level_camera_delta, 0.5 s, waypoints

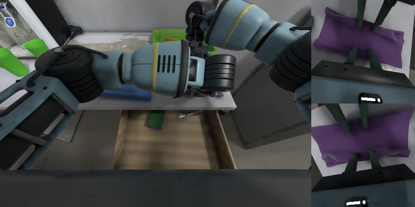R 144 351 385, -1 96 -30, -100 0 5, 34. L 141 348 304, 2 83 56, 100 1 -5, 34. Base. Head 0 57. Camera 500, 0 84 54, 100 0 0

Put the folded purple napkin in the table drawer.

R499510500500500500500 L499512502500499500500 E499499
